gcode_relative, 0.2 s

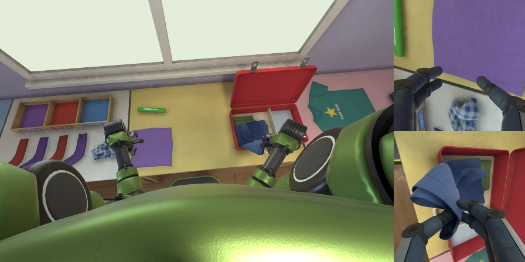R 307 -387 186, 42 2 -91, 91 3 42, 0, tips 0 -12 143, 12 4 146, -12 3 146. L 396 319 103, 34 0 -94, -94 0 -34, 54, tips 0 36 145, 12 -35 146, -12 -35 147. Base. Head -6 69. Camera 87 -5 1001, 36 -4 -93, -10 -100 0

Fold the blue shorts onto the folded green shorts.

T1 G91 G1 X10.2 Y0.4 Z-1.2 A-0.2 B-0.6 C-0.8 S0.0
T2 G91 G1 X0.0 Y0.0 Z0.0 A0.0 B0.0 C0.0 S54.5
